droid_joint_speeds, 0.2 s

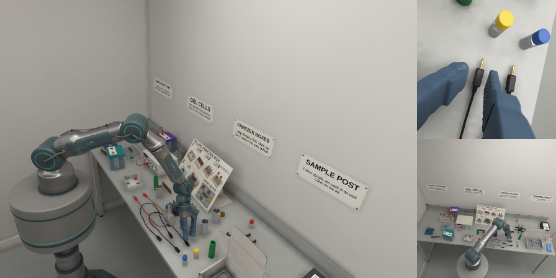R joints 34 62 88 -53 33 -82, 495 -443 901, -14 -43 -89, -99 -4 17, 25. Torso joints 348. Base. Camera -20 -1203 1920, 55 70 -45, 81 -58 8

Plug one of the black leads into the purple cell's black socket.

[0.01, 0.14, -0.03, -0.14, -0.07, 0.16, 0.72, 0.000, 0.000, 0.000, 0.00]
